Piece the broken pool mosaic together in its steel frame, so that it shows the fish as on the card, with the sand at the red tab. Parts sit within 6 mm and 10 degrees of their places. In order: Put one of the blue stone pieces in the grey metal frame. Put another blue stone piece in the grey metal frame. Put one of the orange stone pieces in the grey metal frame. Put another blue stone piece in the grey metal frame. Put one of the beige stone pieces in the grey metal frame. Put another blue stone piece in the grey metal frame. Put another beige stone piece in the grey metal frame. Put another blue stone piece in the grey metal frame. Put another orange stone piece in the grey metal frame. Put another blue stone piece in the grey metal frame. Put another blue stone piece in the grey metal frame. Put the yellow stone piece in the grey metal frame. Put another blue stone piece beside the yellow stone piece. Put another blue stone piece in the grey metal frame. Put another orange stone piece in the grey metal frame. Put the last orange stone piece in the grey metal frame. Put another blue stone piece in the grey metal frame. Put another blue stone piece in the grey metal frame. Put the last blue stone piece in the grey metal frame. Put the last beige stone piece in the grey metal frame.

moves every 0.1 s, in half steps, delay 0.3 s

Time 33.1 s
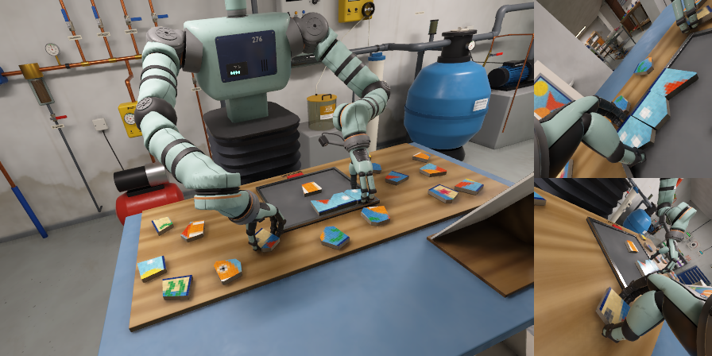C529 R490600367500600500573500568042t513509604i518563605m503564606e432537405 L550599402500600491485509598050t513495605i518432606m503434605e587558492

R531474585501522499500 L518466516503490500500t500498500
R543488607501528499500 L535472527507482501500m500499500
R550494620503532500500 L555482538511472503500
R553498626503534500500 L568492548513466501500
R553498629501534499500 L574498551508462500500e521488538
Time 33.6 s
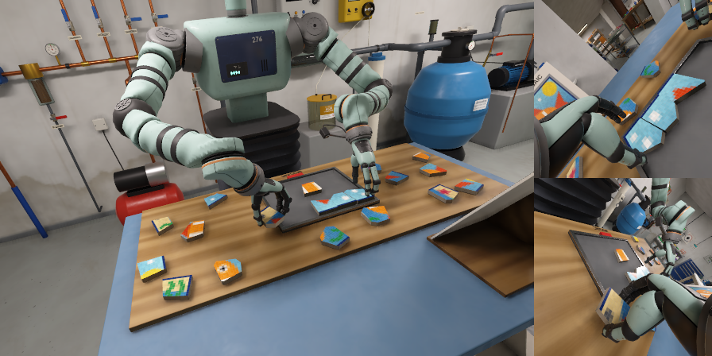C529 R494591379500600499580501560042t513509604i518563605m503564606e419537405 L552593403500600492481508598061t513498605i518425606m503424605e589557493

R551498627501532499500 L574500551504462499500
R548508616501530499500 L569510549501464499500
R541516600500526497500 L564520546501468499500
R530516572500518497500 L548520534501476499500
R517510542501512499500 L527514521499484499500
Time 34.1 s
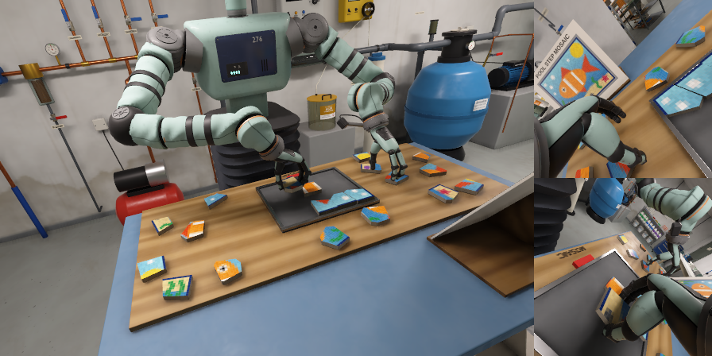C529 R509591412499600499595501532042t513509604i518563605m503564606e416542408 L571591416499600500451500587059t513497605i518425606m503424605e594554503

R504506521 L513506510
L500500503501498499500
R497498500 L496498501
hold
hold
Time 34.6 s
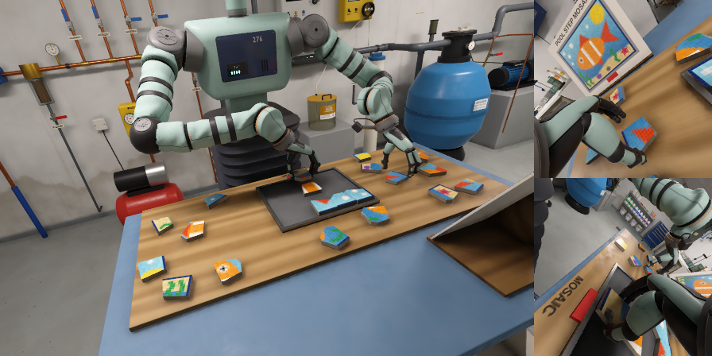C529 R517595429500600500599500516042t513509604i518563605m503564606e422550412 L583596423500600499435500576059t513497605i518425606m503424605e595554511

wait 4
R497498500
L497496500
hold
hold
R500500503497500500500 L497510500t500499500i500501500m500503500
R501504507496500499500 L496522499t500497500i500504500m500505500
R500508506 L497520500m500505500
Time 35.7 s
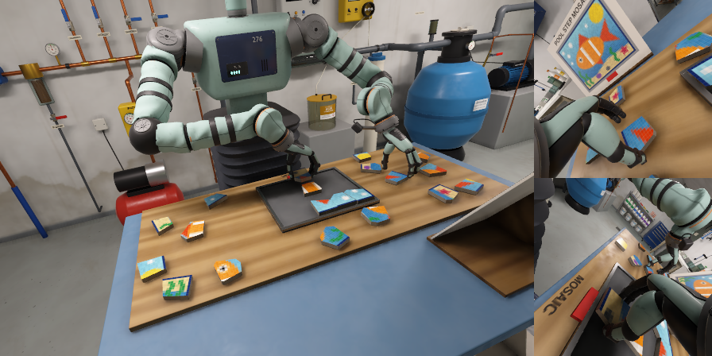C529 R516595429500600500599500517042t513509604i518563605m503564606e422550412 L582596423500600500435500576059t513497605i518425606m503424605e595554511

R499508501499500499500 L499514501t500497500i500504500m500505500
L497506500t500497500i500504500m500505500
R497498497 L497500500t500497500i500504500m500505500
R496496496 L499498501t499497500i500504500m500505500
R497498494 Lt499497500i500505500m500505500
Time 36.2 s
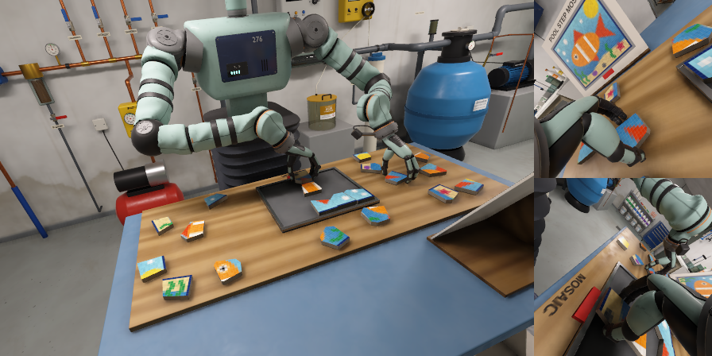C529 R517597430500600498599500517042t513509604i518563605m503564606e422551413 L582601423500600500435500576052t513494605i518429606m503430605e594556511

R497502497 Lt500497500i500505500m500505500
R497504500 Lt500496500i500505500m500501500
R500506503 Lt500501500i500506500
R501506504 Li500506500
R501504504 Lt500498499i500502499m500502499
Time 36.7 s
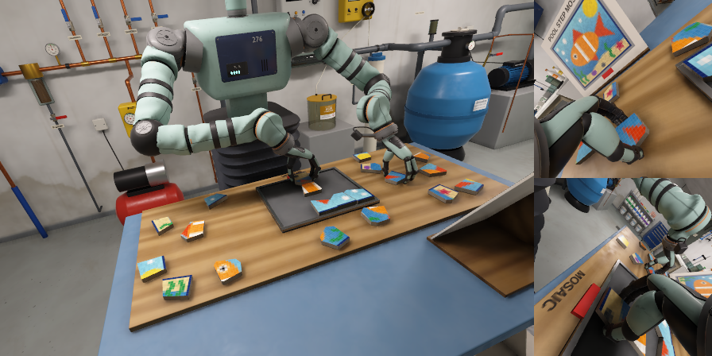C529 R517598428501600498599500517042t513509604i518563605m503564606e422551413 L582601423500600500435500576043t513491605i518435606m503435606e594556511

Lt501493499i500503499m500503499
Rt502506500m500497499 Lt501492499i500502499
Li500503500m500503500
hold
Lt500494500
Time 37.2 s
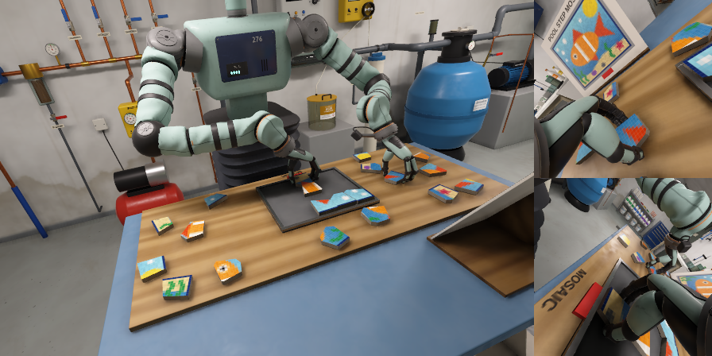C529 R517600429501600498599500517042t513509604i518562605m503563606e422552414 L582601423500600500435500576041t513491604i518439605m503436605e594556511

Rt501505500i500498500m500498499
Rt500502500i500499500m500499500 L496498501
Rt500499500i500501500m500501500 L496496501
Rt500499500i500501500m500502500 L496492501
Rt500498500i500503500m500502500 L499484501
